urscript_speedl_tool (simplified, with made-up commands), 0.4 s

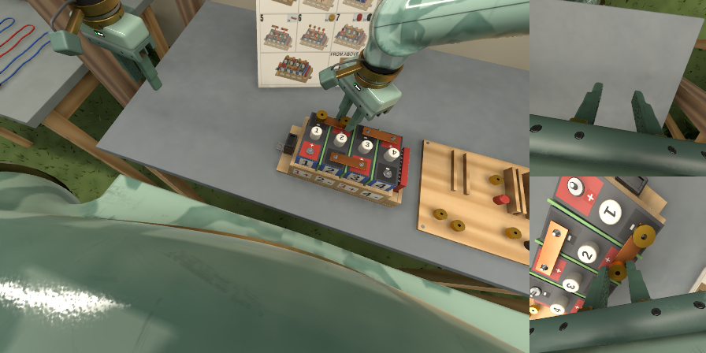R 184 386 297, 0 100 0, -44 0 90, 25. L -248 323 354, 0 100 0, -89 0 45, 42. Base. Head 19 68. Camera 498, 0 92 38, 100 0 0

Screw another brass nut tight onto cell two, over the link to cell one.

right: speedl(in_tool([0.001, 0.001, 0.001, 0.01, 0.00, 1.31]), a=5)
right: rq_move(255)
left: speedl(in_tool([0.000, 0.000, 0.000, 0.00, 0.00, 0.00]), a=5)
left: rq_move(157)
set_base([0.000, 0.000, 0.000])
set_head([0.00, 0.00])
